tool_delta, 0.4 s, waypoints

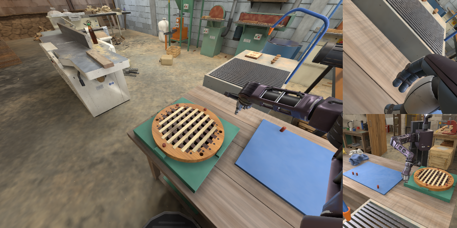R 349 434 469, 2 100 3, 62 -3 79, 27, tips 12 19 105, 20 59 105, 6 59 106, -9 33 55, -18 33 50. Base. Camera 537, 0 70 71, 100 0 0

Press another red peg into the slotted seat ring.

R360558512502499507501t500500500i500500500m500501500r500500500l500500501 B500500500
